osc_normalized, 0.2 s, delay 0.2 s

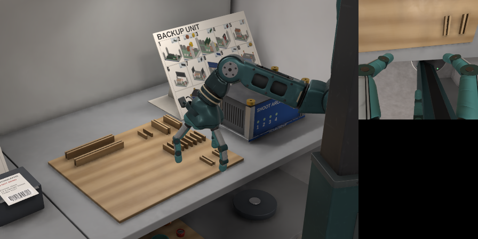R 199 274 108, -4 -3 -100, -9 -99 4, 119, tips 0 -68 153, 59 34 153, -59 34 153. Base. Camera -926 557 816, 87 -17 -46, -19 -98 -1

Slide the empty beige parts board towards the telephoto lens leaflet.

[-0.046, 0.025, -0.131, -0.001, 0.004, 0.023, -0.62, 0.000, 0.000, 0.000, 0.000, 0.000, 0.000, 0.000, 0.000, 0.000, 0.000, 0.000, 0.000]
